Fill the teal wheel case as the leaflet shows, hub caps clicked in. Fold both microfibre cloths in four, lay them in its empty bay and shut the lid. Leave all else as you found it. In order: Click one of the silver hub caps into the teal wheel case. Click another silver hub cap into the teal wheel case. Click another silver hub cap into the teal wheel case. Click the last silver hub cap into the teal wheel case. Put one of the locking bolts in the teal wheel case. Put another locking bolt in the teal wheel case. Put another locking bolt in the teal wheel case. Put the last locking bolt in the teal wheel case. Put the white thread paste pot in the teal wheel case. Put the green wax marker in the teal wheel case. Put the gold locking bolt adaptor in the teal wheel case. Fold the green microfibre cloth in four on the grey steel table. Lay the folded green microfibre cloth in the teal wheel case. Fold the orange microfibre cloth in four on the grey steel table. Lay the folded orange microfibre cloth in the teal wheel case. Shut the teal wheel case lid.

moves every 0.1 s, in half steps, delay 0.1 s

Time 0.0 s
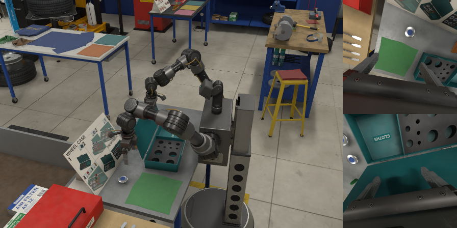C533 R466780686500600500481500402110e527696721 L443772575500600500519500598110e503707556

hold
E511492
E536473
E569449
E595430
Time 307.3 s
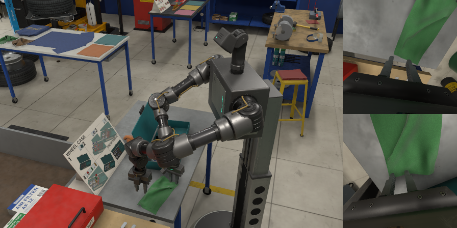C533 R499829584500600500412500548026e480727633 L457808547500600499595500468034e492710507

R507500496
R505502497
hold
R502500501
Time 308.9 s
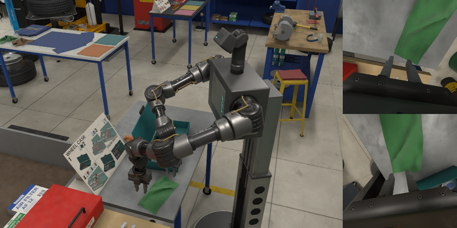C533 R496809579500600500412500548030e475714630 L457808547500600499595500468034e492710507

R499500498500506500500 L502496492
R497498495500516500500 L504492485
R493498494500526500500 L507486475
R491496494500532500503 L510484470
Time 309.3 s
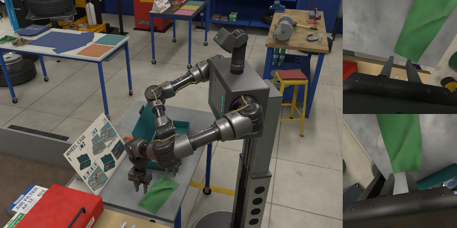C533 R495808578500600500416500554030e475714630 L458807545500600499595500468034e493709506

R491496494500534500500 L511482468
R492496492500534500500e500492492 L511482468
R492496492500534500500e501490490 L509482467
R490496491500534500500 L509482467
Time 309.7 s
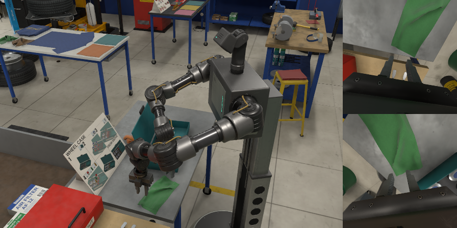C533 R493808577500600500431500573033e476715629 L460803538500600499595500468034e495707498

R492498492500534500500 L511482468
R490500491500534500500e503498490 L511484468
R489500489500534500503e503496488 L511484468
R489500489500536500500 L511484468
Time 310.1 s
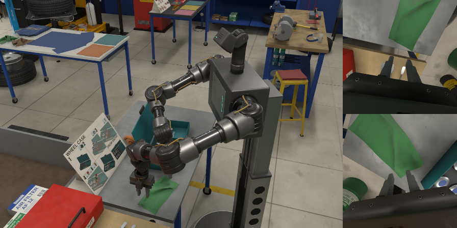C533 R491807575500600500452500588033e476714628 L462799532500600499595500468034e497704492

R489502489500536500500 L512484470
R489502489500534500500 L512486472
R489504489500534500500 L509488473
R489506489500534500500 L509488475
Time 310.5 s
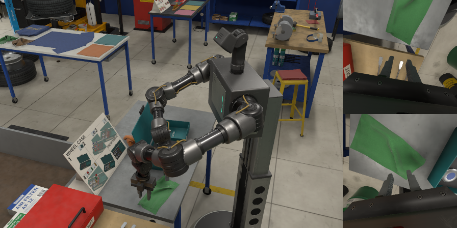C533 R489808573500600500472500596036e477715627 L464797526500600499595500468034e500701485

R487506486500534500500 L511488476
R485506486500534500500 L511488476
R485506486500534500500 L511490474
R485508486500536500500 L511490474
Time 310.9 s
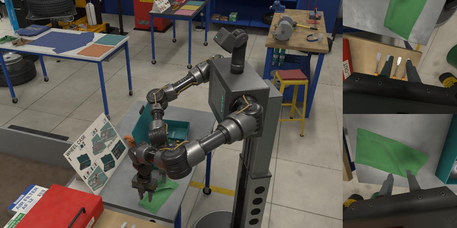C533 R486809569501600500500500600036e479717625 L466794520500600499595500468034e503700481

R485508486499536502500 L513490474
R486510484499534502500 L513488476
R486510484500534500500 L511488476
R486508484500534500500 L511488476
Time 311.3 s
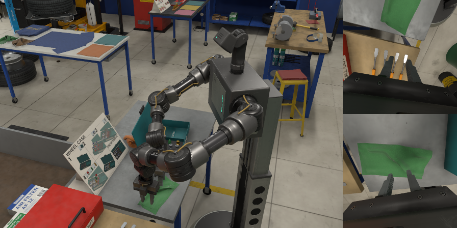C533 R483811566500600500525500597036e481719622 L469792515500600499595500468034e506698476

R487508486500532500500 L511490476
R487508486499530502500 L510492480
R488506491499524502500 L509494484
R493504494500516500500 L505494489
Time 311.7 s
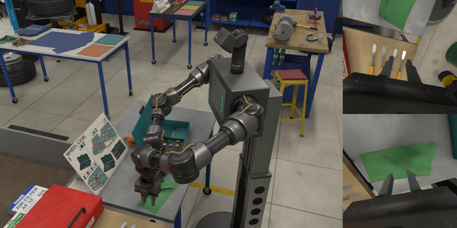C533 R480813563500600500547500589036e483721619 L471790510500600499595500468034e509696472

R497502497500508500500
hold
hold
hold
R500508500
